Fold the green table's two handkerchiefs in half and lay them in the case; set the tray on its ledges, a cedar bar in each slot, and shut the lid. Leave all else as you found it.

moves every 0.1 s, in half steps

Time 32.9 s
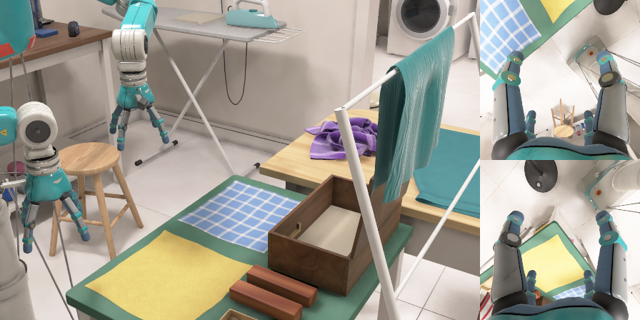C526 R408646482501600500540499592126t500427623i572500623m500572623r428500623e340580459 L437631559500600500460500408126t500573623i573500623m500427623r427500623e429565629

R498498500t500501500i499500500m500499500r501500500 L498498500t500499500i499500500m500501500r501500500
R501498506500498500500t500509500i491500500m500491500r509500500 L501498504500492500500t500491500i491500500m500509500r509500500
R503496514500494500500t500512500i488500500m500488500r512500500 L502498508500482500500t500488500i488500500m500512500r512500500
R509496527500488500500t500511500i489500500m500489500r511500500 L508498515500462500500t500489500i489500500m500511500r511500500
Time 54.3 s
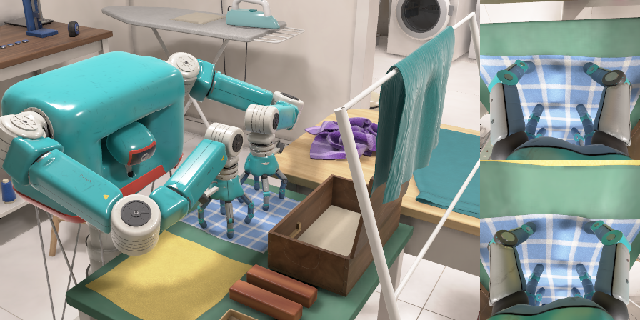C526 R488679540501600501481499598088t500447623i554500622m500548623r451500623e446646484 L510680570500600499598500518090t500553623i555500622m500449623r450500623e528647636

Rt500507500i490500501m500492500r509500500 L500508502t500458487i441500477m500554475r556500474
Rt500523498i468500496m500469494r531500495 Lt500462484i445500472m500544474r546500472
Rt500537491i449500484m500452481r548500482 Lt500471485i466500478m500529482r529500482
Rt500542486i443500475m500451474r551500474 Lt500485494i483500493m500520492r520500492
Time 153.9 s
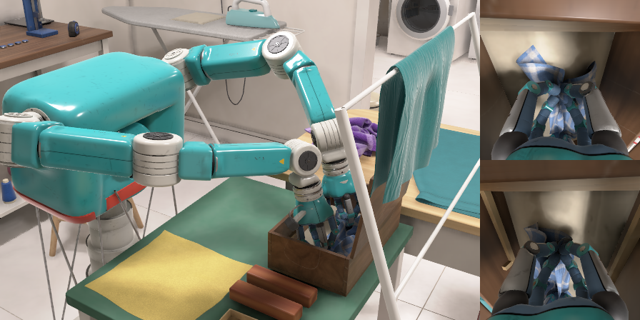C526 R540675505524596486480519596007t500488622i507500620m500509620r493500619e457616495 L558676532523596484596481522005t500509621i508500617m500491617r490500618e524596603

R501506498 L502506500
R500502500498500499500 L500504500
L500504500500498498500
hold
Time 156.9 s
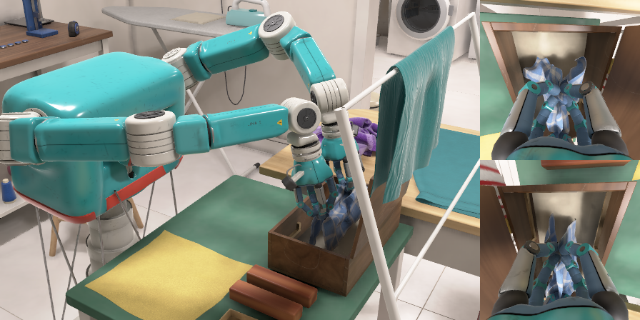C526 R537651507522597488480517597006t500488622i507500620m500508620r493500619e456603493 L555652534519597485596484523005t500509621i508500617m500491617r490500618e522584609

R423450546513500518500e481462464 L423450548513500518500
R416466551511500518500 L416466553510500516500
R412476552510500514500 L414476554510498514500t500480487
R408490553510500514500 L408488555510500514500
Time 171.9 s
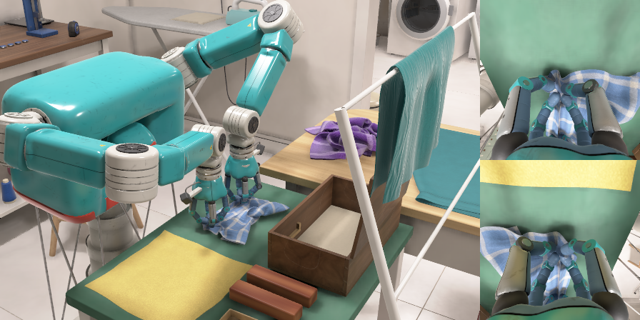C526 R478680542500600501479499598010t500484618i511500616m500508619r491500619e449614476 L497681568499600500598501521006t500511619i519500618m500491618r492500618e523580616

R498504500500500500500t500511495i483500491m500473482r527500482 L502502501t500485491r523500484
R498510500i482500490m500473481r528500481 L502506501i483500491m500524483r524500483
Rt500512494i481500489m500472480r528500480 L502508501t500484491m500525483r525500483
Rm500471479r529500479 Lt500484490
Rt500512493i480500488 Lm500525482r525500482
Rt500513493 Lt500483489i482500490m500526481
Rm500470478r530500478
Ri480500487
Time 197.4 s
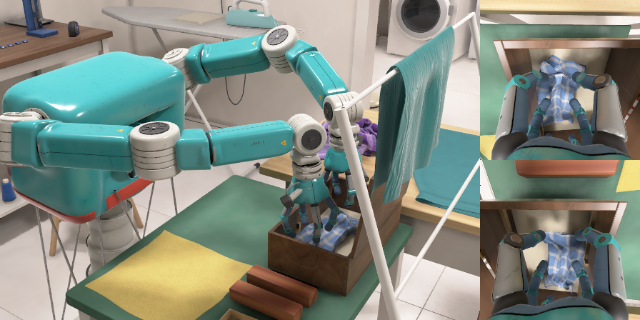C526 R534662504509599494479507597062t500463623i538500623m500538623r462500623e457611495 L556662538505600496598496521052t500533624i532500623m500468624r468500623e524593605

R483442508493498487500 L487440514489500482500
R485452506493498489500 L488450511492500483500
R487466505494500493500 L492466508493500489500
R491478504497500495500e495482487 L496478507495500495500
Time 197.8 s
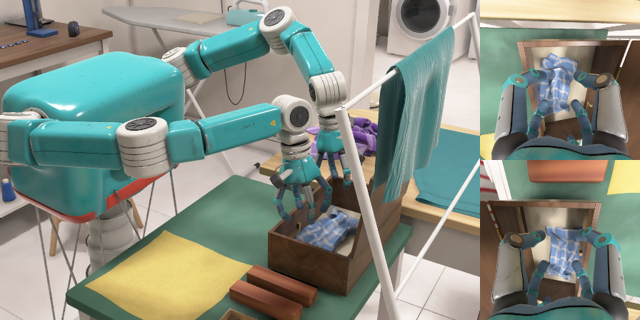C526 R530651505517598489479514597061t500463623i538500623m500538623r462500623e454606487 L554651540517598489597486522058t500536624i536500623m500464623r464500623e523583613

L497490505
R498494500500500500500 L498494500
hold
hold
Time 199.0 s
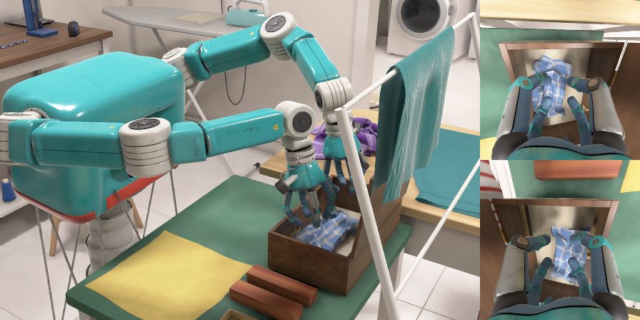C526 R534655504520597487480517596041t500473623i528500623m500528623r472500623e454607488 L558655538518598489596485522034t500522624i525500623m500474623r474500623e523586610

R514510497497500497500t500504500i495500500m500495500r505500500 L512510491t500494500i495500500m500505500r505500500
R513512495497500497500t500504500i495500500m500495500r505500500 L514512490t500494500i495500500m500505500r505500500
R511512495t500504500i495500500m500495500r505500500 L514512490t500494500i495500500m500506500r505500500
R511512495499500496500t500504500i495500500m500495500r505500500 L514512490502500500500t500494500i495500500m500506500r506500500
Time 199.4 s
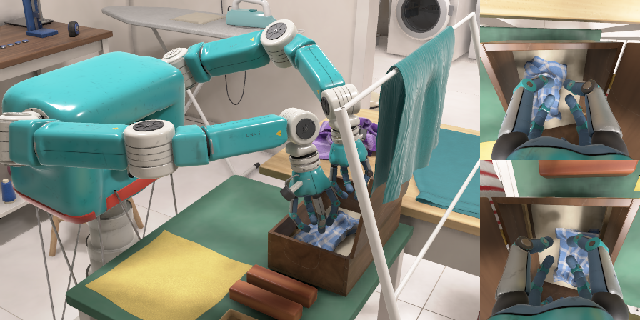C526 R537658503522597486480519596031t500477623i522500623m500522623r478500623e455609491 L562658536518598490596485522021t500515624i520500623m500480623r480500623e524590606

R514510497499500496500t500504500i495500500m500495500r505500500 L515510492t500494500i495500500m500506500r506500500
R514510497497502497500t500504500i495500500m500495500r505500500 L513510493t500494500i495500500m500506500r506500500
R512510497497500497500t500504500i495500500m500495500r505500500 L513512493t500494500i495500500m500506500r506500500
R512512497497500497500t500504500i495500500m500495500r505500500 L512512491t500494500i494500500m500506500r506500500
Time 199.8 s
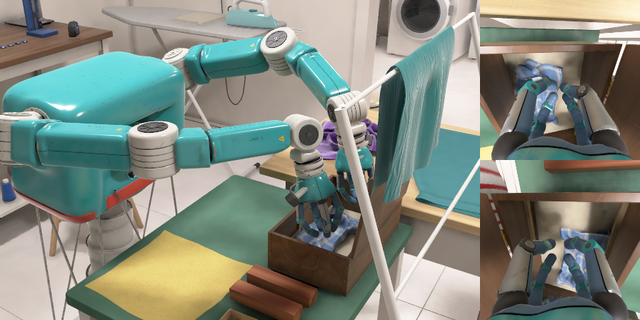C526 R541661502524596484481521596021t500482623i517500623m500517623r483500623e457611494 L565661534518598490596484522008t500508624i515500623m500487624r486500624e523594603

R509514496t500504500i495500500m500495500r505500500 L512512491t500494500i494500500m500506500r506500500
R508516498500500498500t500504500i495500500m500495500r506500500 L509516494t500496499i494500499m500506499r506500499
R506518499t500504500i495500500m500494500r506500500 L507520496500500498500t500497499i494500499m500507499r507500499
R502522500500500498500t500504500i495500500m500494500r506500500 L503522495i494500499m500506499r507500499
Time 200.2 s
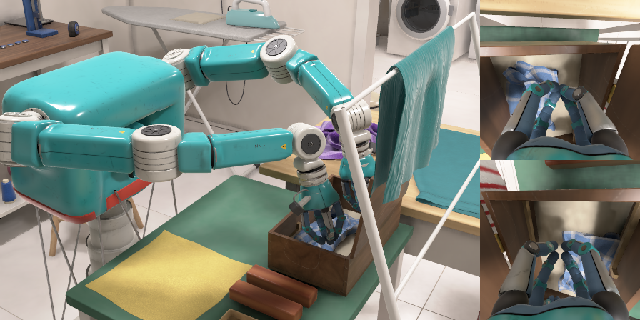C526 R542665501525595484481521596010t500487623i512500623m500511624r489500624e457613496 L567666532519598490596484522000t500505624i510500624m500492624r491500624e523598600

R500526500t500504501i494500500m500494500r506500500 L500524500i494500499r507500499
R500526500t500505500i494500499m500494499r506500499 L499526502i493500499
R499522502t500505500i494500499m500494499r506500499 L498522500t500495498i494500497m500506497r508500496
R498518500t500506499i494500499 L498518500t500494497i492500496m500508496r510500495
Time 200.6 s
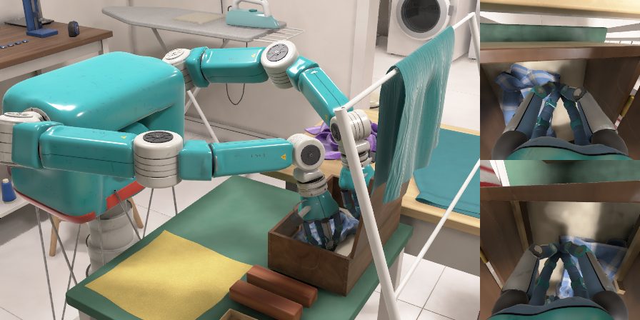C526 R543671501526595484481522596003t500491624i508500624m500508624r493500624e457617496 L567671532519598490596484522000t500505624i509500625m500493624r491500625e523601599

R498512500t500506499m500495499 L498512500
R498506500t500504497i493500496m500492496r508500496 L498508500r509500495
R498502500t500510494i485500491m500484491r516500491
Rt500516490i477500484m500475484r525500484 Lt500495497i493500496
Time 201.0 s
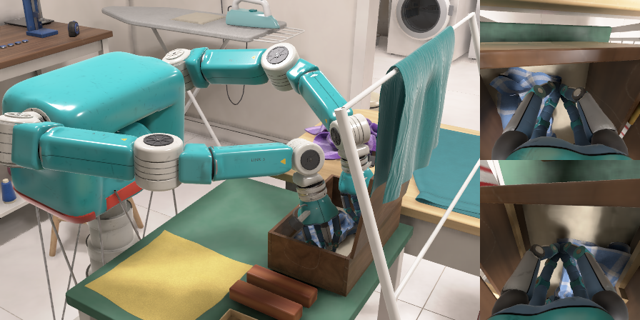C526 R543673501526595483481522596000t500493623i506500624m500507625r494500624e457618496 L567673532519598490596484522000t500505624i509500624m500494624r492500625e524602599

Rt500519488i473500481m500472480r528500480
Ri474500481m500472480
L499498502r508500496
R499500502 L500502502
R499504502 L500506502
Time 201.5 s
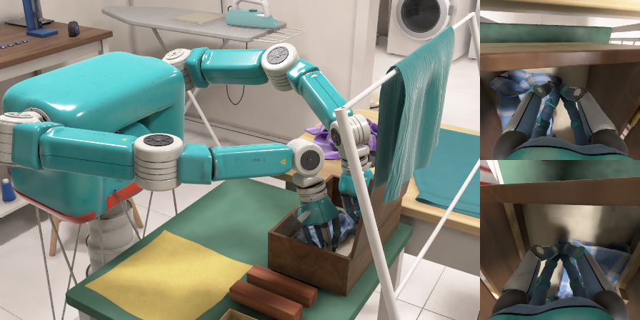C526 R543674501526595484481522596000t500494623i505500624m500506624r495500624e457618496 L567674532519598490596484522000t500505624i509500624m500494624r492500625e524603599

R500510500 L498510500t500492495i489500494m500511494r512500493
R500512500 L498514500t500486491i480500487m500520487r521500486
R498510500 L500512500500500502500t500481487i474500481m500526481r527500480
R498508500 L500508500i475500482
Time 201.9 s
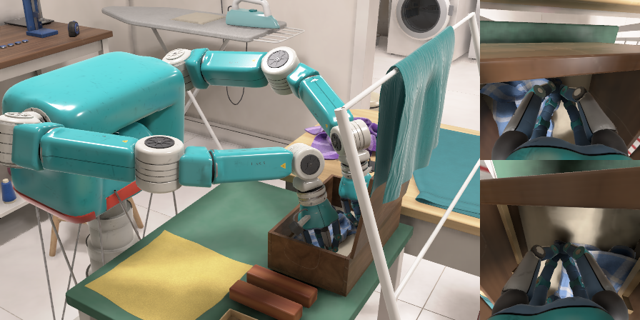C526 R543676501526595483481522596000t500494623i505500624m500506624r495500624e458620497 L567677532518598490596484522000t500504623i507500623m500495623r493500624e524605598

R500506500500500498500 L500506500t500481488r527500481
hold
R498504500 L499504502
hold
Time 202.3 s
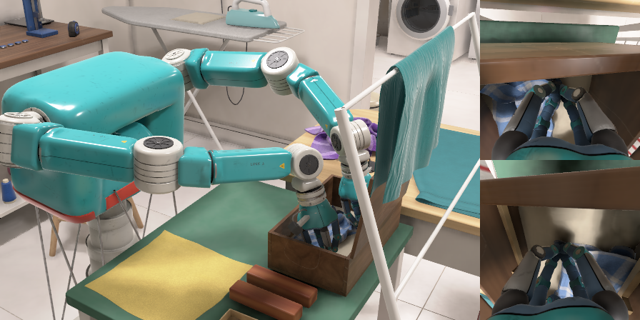C526 R543676501527595483482522596000t500494623i505500624m500505624r495500624e457620496 L567677532518598490596484522000t500504624i507500623m500495623r493500624e524605598

hold
hold
R499502496498500500500 L502502501500500498500t500481487
R501502494498500499500 L504502501499500496500
R503502487495500497500 L508502500499500494500
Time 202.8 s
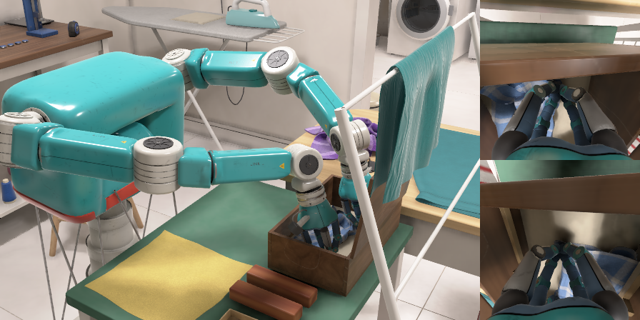C526 R543676501527595482482523596000t500494623i505500624m500506624r495500624e457620496 L568677532519598490596483522000t500504624i507500623m500495623r493500624e524605598

R504500483495500495500 L513502501498500492500
R504500483492500494500 L515500503498498490500
R504500481492502494500 L515500501498498490500
R504498481494502493500 L515498501498500490500
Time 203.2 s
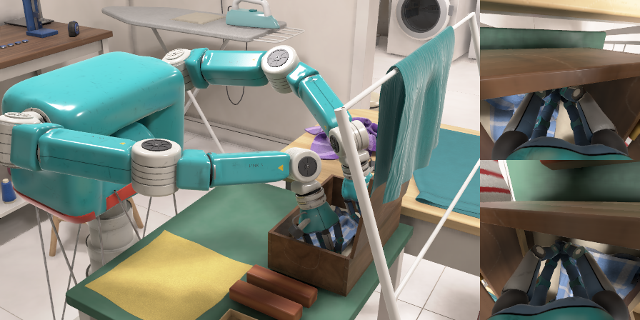C526 R544676497531592478483528594000t500494623i505500624m500506624r495500624e457620494 L571677532526596488595478523000t500504624i507500623m500495623r493500624e524604599

R504498483494500493500 L515498501498500490500
R504496481492500494500 L515498501498498490500
R504496483492500494500 L513498501498500490500
R503496487495502495500 L510498500498500490500
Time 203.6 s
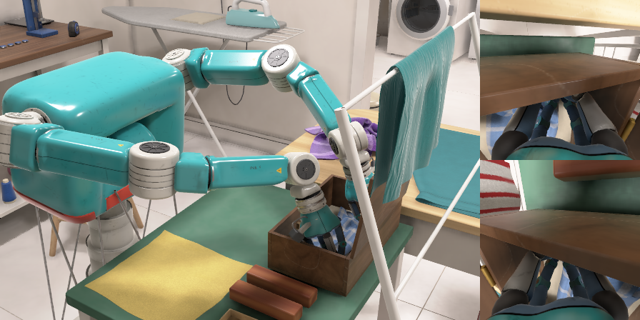C526 R545676493536590473485534593000t500494623i505500624m500506624r495500624e456620491 L574677532532594487593471524000t500504624i507500623m500495623r493500624e524603599

R502498491497502497500 L508498500
R501496496497500497500 L504498501497500497500
R500498498
hold
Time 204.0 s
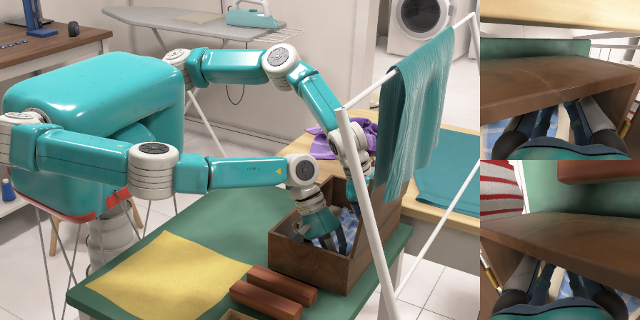C526 R546676491537588471486536592000t500494623i505500624m500506624r495500624e455620490 L575677532535592485592469525000t500504624i507500623m500495623r493500624e524603599

hold
R498494500 L498496500
R497488503 L496492501
R495480503 L493482504
R491472506 L489470505
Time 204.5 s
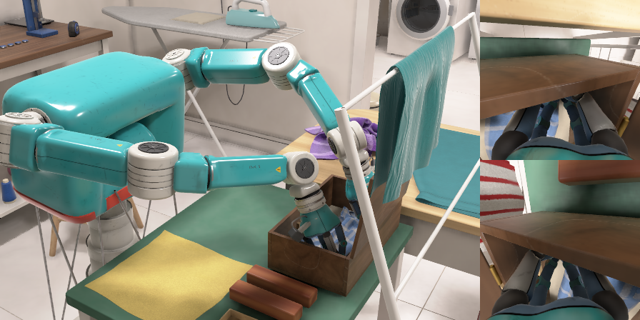C526 R545674492537588471486536592000t500494623i505500624m500506624r495500624e455619489 L575676532535592486592469525000t500504624i507500623m500495623r493500624e524602600

R486460512 L485458508
R481450517502500501500 L478452512500500502500
R474444521503500503500 L469442518
R470438522506500507500t500515491i478500485m500476484r524500484 L462436520499500504500t500482487
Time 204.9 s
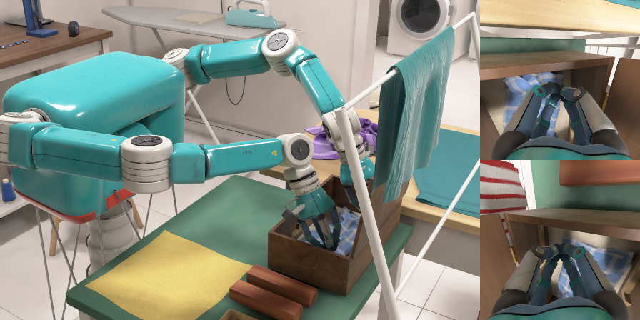C526 R542666494537589472486535593000t500494623i505500624m500506624r495500624e454613485 L571667534535593486592469525000t500504624i507500623m500495623r493500624e524593605

R465434525511498510500t500508496i488500493m500486492r514500492 L457434525498502507500t500488492i484500490m500517489r518500488
R463432525511498512500t500503498i494500497m500493496r507500496 L453432528498502509500t500495497i494500497m500506496r508500496
R464438523511500510500 L455436527498502509500t500496497i496500497m500505496r506500496
R470446520511500510500i494500496e490466492 L461446524498502509500t500496497i495500497m500506496
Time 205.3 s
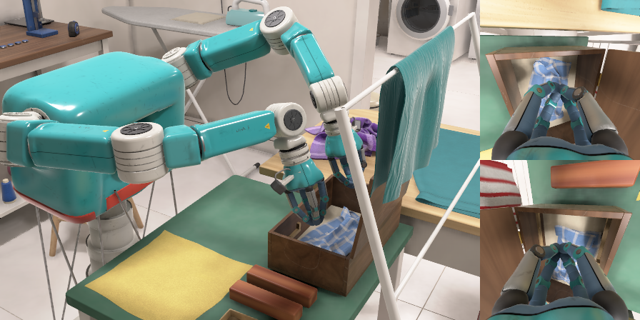C526 R535652500531593479483527595001t500493624i506500624m500507625r494500625e451606482 L562653539530594484594474524000t500504624i508500624m500494624r492500625e523582615

R476462512508498508500m500492495 L471462517499502506500m500506497
R486474510505498505500 L480474511499500504500
R493486504r507500495 L489486505
L497494503500500502500
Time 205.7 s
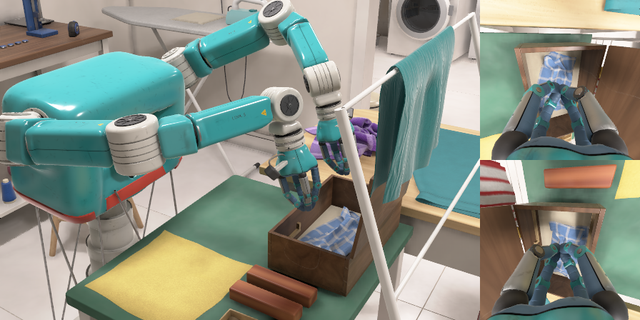C526 R531645502526595484481521596001t500492623i507500624m500507624r494500624e450602481 L556646542526595482595478524000t500505623i509500623m500494624r491500624e523578619

R498498500r507500496
Rm500493496
Li495500498r507500497
hold
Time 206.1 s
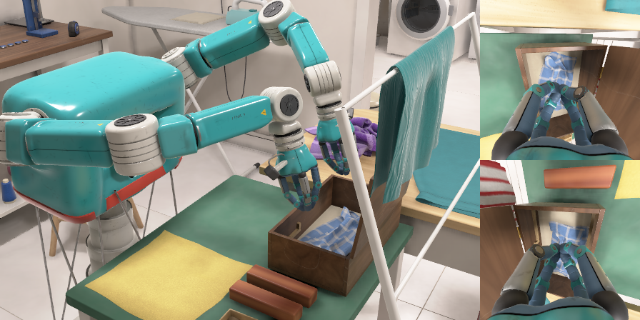C526 R530645502526595484481521596001t500493623i507500624m500507624r493500624e450602481 L556646542525595483595479523000t500505623i509500623m500494624r491500624e523579619

Rt500504498r507500496 L502502500502500501500t500496497i495500497
L504508499505500503500
L507520496512498507500
L511534495519498512500t500496498
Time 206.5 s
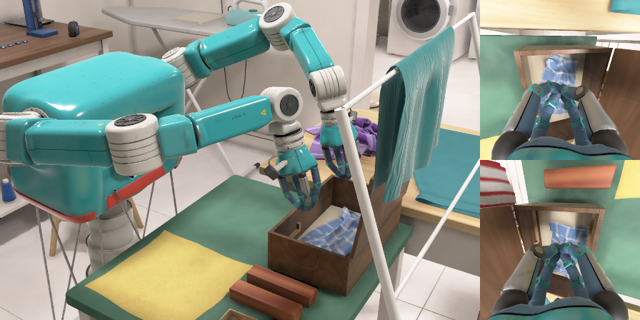C526 R530645502526595484481521596001t500493623i507500624m500507624r493500624e450602481 L558650542521597489596482523000t500505623i509500623m500494623r491500624e523581615

Ri494500496 L513546495522498515500
Rt500503497m500493496 L515550494524498515500
R499496502 L512552497522500513500
Ri494500497r506500496 L506556499519500512500
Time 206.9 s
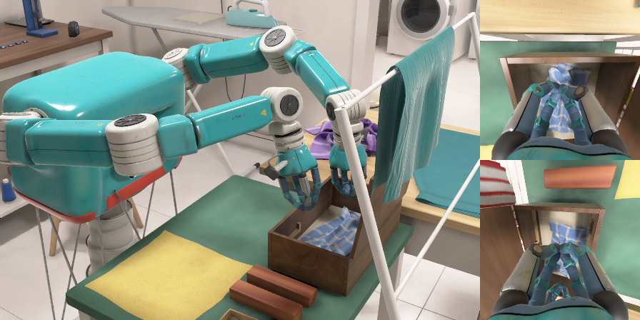C526 R530645502526595484481521596002t500492623i507500623m500507624r494500624e450602481 L560662541510599506597489521000t500505623i509500623m500494623r491500624e523592602

L504554501517500510500r506500497
Ri495500497 L503548503514500507500
Rm500494496 L500540502510500506500
Rt500499500i499500500m500499499r501500500 L499530502
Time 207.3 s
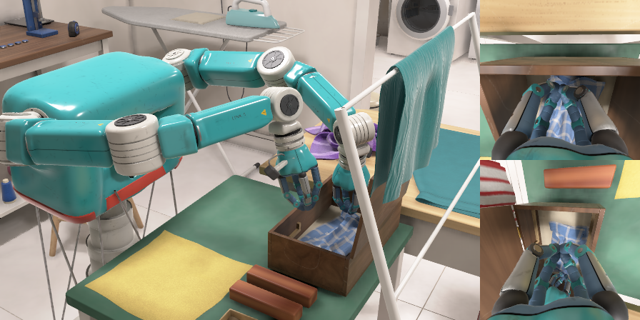C526 R531645502526595484481521596001t500492622i507500623m500507624r493500623e450602481 L561672542505599515598492520000t500505623i509500623m500494623r491500624e521604594

Rt500501500 L498524500
Rr501500500 L500512500m500507497
Rt500502500 L500506500t500495498r507500497
Rt500503500 Lt500489494i486500492m500515491r516500490
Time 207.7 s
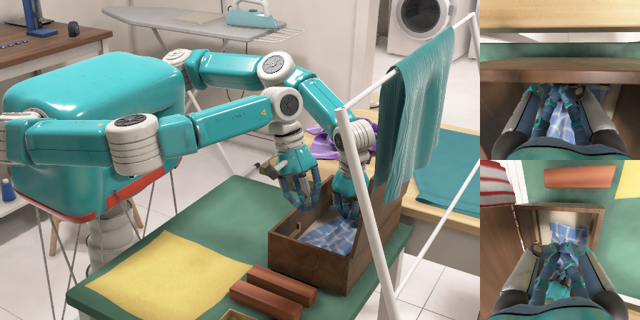C526 R530645502526595484481521596003t500491623i508500624m500508624r492500624e450602481 L561676541504599515598493520000t500505623i509500623m500494624r491500624e521606593

Lt500483489i477500485m500523483r524500483
Rt500504499i501500499m500501499r499500499 Lt500481488i475500483m500525481r527500481
Rt500502498i496500497m500497497r504500497
Rt500503497i495500496m500495496r506500496
Rm500495497 L499500502
Rm500496498r505500497 L499504502
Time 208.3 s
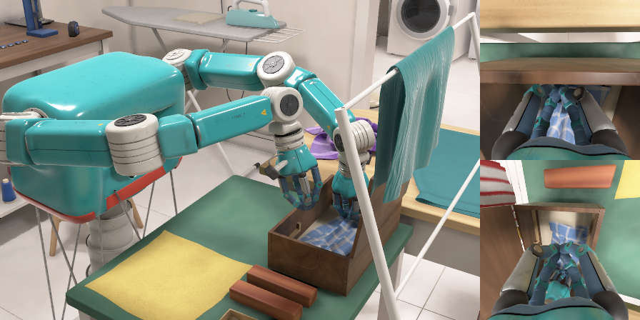C526 R530645502526595484481521596002t500492622i507500622m500508622r493500623e450602481 L561676542504599515598493520000t500504623i507500622m500495623r493500624e521606593

L499506502i475500483m500525482r527500481
L497506503502500501500
L493506506503500503500
L489504507506500507500t500481488
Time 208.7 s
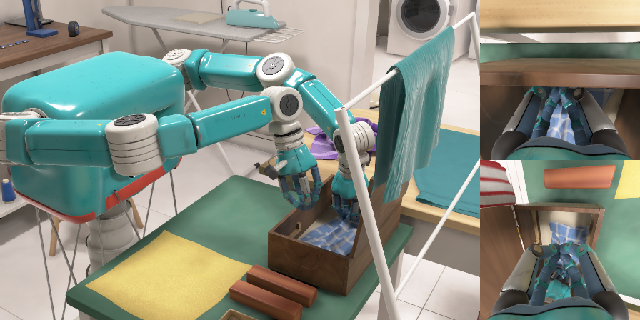C526 R530645502526595484481521596002t500492622i507500622m500508622r493500622e450602481 L560677542503599516598494520000t500504623i507500623m500495623r493500623e521607593

L484502510509500510500
L482502511509500510500
L482500513509500510500
L482500513509500510500
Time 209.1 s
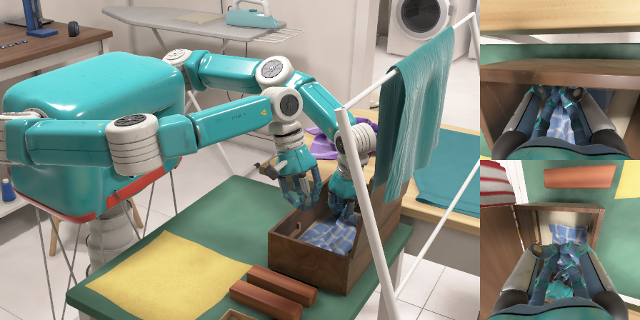C526 R530645502526595484481521596002t500492622i507500622m500508622r493500622e450602481 L557677544496597523598499520000t500504624i507500623m500495623r493500624e520609591

L484500510508500508500
L487500507506500507500
hold
hold
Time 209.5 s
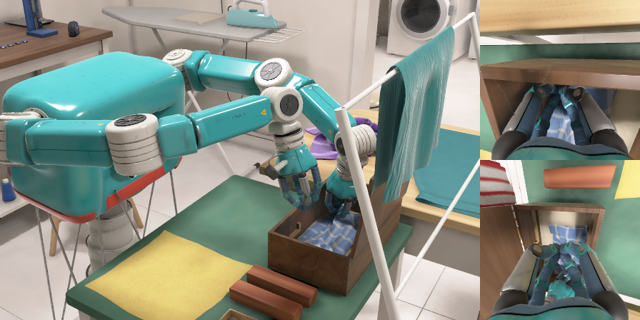C526 R530645502526595484481521596002t500492622i507500622m500508622r493500622e450602481 L556677545493596526598502520000t500504624i507500623m500495623r493500624e519610590

L498496500
hold
L498492500
L498480500
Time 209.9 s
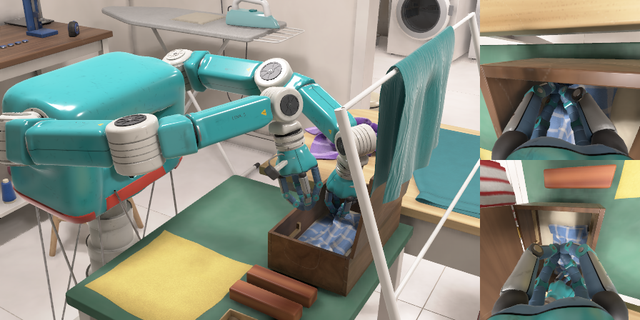C526 R531645502526595484481521596002t500492622i507500622m500508622r493500622e450602481 L555676545492596526598503520000t500504624i507500623m500495623r493500624e519610590

L498466499
Rm500496498 L500454498
L500442498
L500438498496500499500
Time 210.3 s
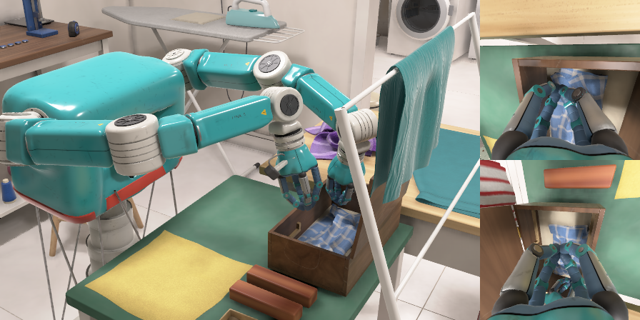C526 R531645502526595484481521596002t500492622i507500622m500508622r493500622e450602481 L556666545492596525598503520000t500504624i507500623m500495623r493500624e519605590

L498438499491500496500t500485490i479500486m500522485r524500484
L496444499485500491500t500492495i489500494m500512493r513500493
L494450499479500489500t500496497i495500497m500505497r507500496
L494456501474500486500t500496497i495500497r507500496
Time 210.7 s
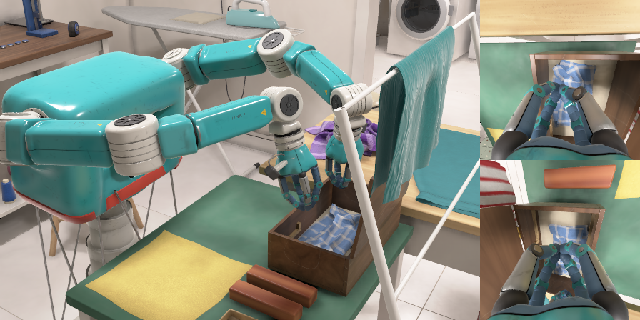C526 R530645502526595484481521596002t500492622i507500622m500508622r493500622e450602481 L555654544499599513598498520000t500505624i508500624m500494624r492500625e521594599

L495458503471498484500i495500497r507500496
L492462502474498486500
L492468502477500489500
L494476501484500492500
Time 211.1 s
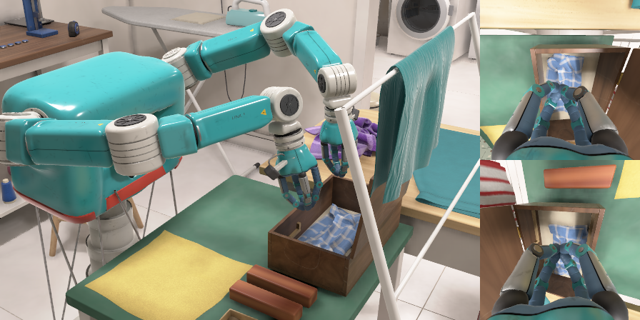C526 R530645502526595484481521596002t500492622i507500622m500508622r493500622e450602481 L554648544508600496597493521000t500505623i509500623m500494624r491500624e524584612

L496484501491500496500t500496497
L498492500496500499500r507500496
Rm500495498 L498496500
hold
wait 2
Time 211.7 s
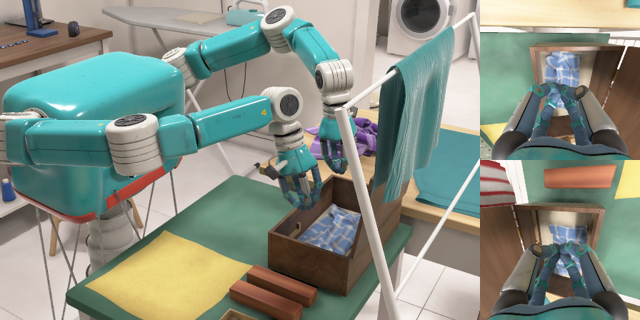C526 R530645502526595484481521596002t500492622i507500622m500508622r493500623e450602481 L554646543510599491597492522000t500505623i509500623m500494624r491500624e524583615

Le505510503
Le509518504
R498496500t500502499i496500498m500496498r504500498 L496498501t500497498i496500498m500505497r506500497e510520506
R493494496500500502500t500493501i506500501m500506501r494500501 L485496499t500507501i505500500m500495500r496500500
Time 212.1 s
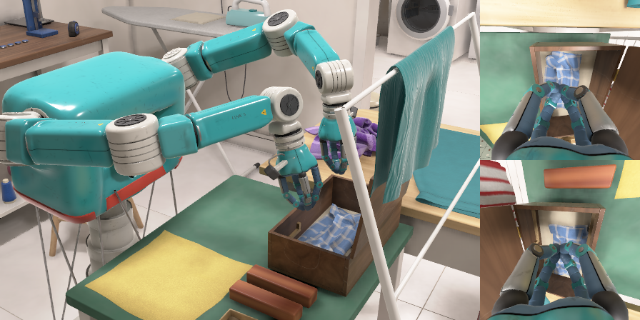C526 R530645502526595484481521596002t500492622i507500622m500508622r493500623e450602481 L554646543510599491597492522000t500505623i509500623m500494624r491500624e525586616

R486492487503500503500t500478502i522500502m500522502r477500502 L469492499t500524501i521500501m500478501r479500501
R478488479503500505500t500472501i531500501m500530501r469500501 L446488497502500501500t500528500i530500500m500468500r470500500
R472486470504500507500t500476500m500526500r473500500 L425486496505500503500t500527499r473500499
R466482461504500509500t500487499 L406484494505500503500t500515499
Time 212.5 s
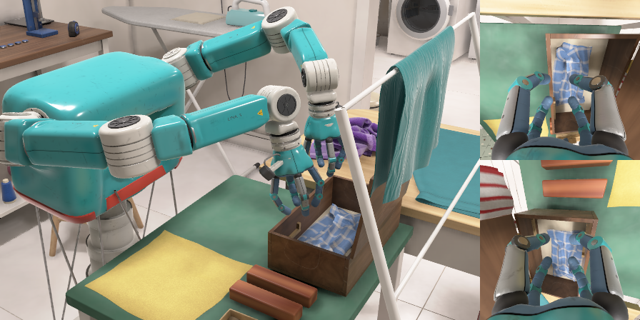C526 R527643498523596486480518596051t500467624i532500624m500532624r468500624e448601477 L543645543509599493597492522049t500532623i532500624m500469624r468500625e524583617

R460480456507500511500r493500499 L395484491503500503500i507500499r493500499
R459482457507500511500 L393492483503500505500i502500500
R459486459504500509500m500501500 L397500474505500505500
R460490462503500505500i499500500 L403512464505500505500
